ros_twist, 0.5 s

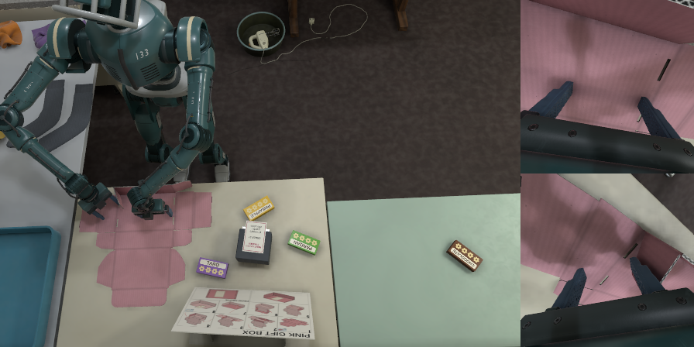R 502 -165 33, 16 19 -97, -76 65 0, 70. L 512 18 15, 1 0 -100, -8 100 0, 104. Base. Camera 917 528 1512, -36 -7 -93, -4 100 -5

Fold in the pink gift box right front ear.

right_twist: {linear: {x: -0.050, y: 0.046, z: -0.004}, angular: {x: 0.08, y: 0.07, z: -0.36}}
right_gripper: {position: 0.070}
left_twist: {linear: {x: 0.000, y: 0.000, z: 0.000}, angular: {x: 0.00, y: 0.00, z: 0.00}}
left_gripper: {position: 0.104}
cmd_vel: {linear: {x: 0.000, y: 0.000}, angular: {z: 0.000}}
